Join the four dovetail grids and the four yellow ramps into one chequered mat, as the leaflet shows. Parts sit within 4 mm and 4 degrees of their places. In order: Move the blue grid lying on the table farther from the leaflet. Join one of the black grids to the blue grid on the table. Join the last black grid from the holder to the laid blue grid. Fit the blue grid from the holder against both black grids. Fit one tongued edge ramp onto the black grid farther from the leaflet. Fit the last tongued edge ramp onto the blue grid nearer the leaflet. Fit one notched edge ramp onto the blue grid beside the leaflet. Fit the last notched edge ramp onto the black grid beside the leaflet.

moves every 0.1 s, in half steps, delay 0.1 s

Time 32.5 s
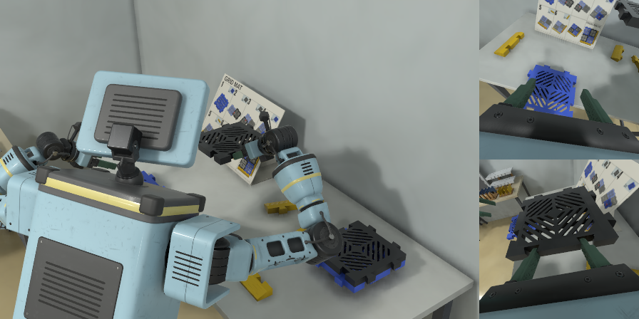C531 R497731648456559568584500555078e543746553 L382750672565558550561500421088e290750603

R427550570
R429554569
R431558568
R432564566
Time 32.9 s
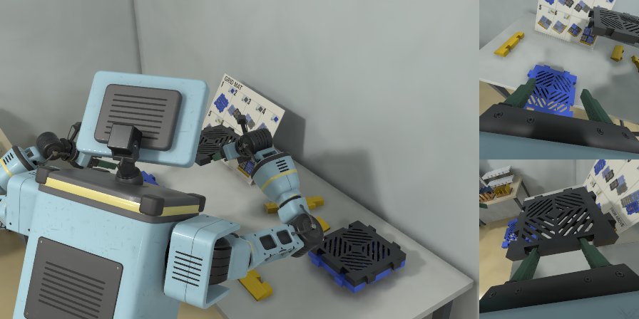C531 R480742663456559568583499555078e532749566 L382750672565558550561500421088e290750603

R433568563501500502500
R437572561
R441578560
R445582556
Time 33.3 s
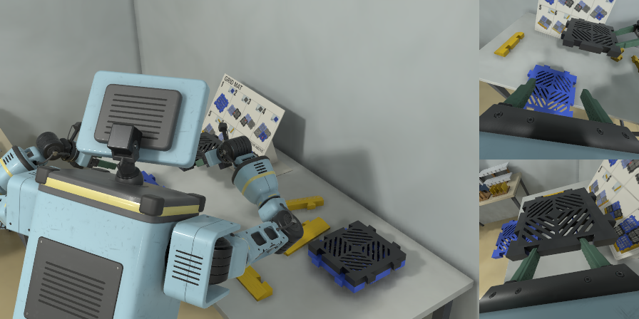C531 R463758678455559568583500555078e516755577 L382750672565558550561500421088e290750603

R449584550
R458582544
R467578536
R478562525
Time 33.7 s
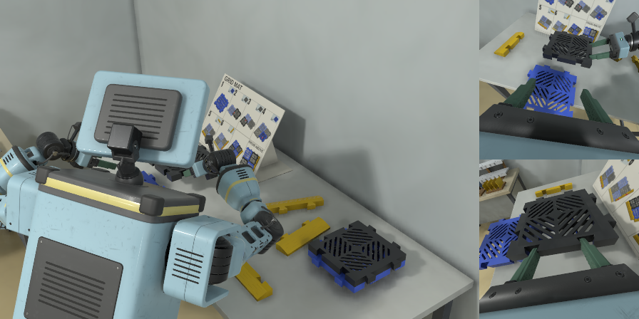C531 R454773688455559568583499555078e506758581 L382750672565558550561500421088e290750603

R485546517
R491526510
R497518503500500500500
hold
